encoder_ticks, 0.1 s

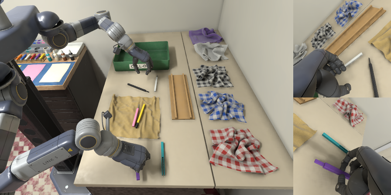R joints 74 71 -79 101 58 -70 23, 515 -340 25, 0 0 -100, 100 2 0, 0, tips 17 35 106, 21 56 108, 6 45 62, -10 43 56, -22 42 50. L joints 46 88 -82 107 61 -76 54, 514 137 77, -1 0 -100, -99 14 1, 31, tips 15 -24 125, 21 -69 125, 4 -70 125, -12 -70 121, -28 -72 109. Torso joints 562. Base. Camera 602 -637 641, -7 71 -70, 100 4 -7
2888,2853,1151,3195,2713,1256,2307,0,17,35,106,21,56,108,6,45,62,-10,43,56,-22,42,50,2566,3050,1112,3262,2741,1187,2668,31,15,-24,125,21,-69,125,4,-70,125,-12,-70,121,-28,-72,109,562,0,0,2048

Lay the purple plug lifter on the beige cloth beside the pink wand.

2886,2854,1152,3196,2713,1254,2309,1,19,44,101,21,47,103,6,45,62,-10,43,56,-21,42,50,2566,3050,1112,3262,2741,1187,2668,31,15,-24,124,21,-70,125,4,-70,125,-12,-70,121,-28,-71,109,562,0,0,2048
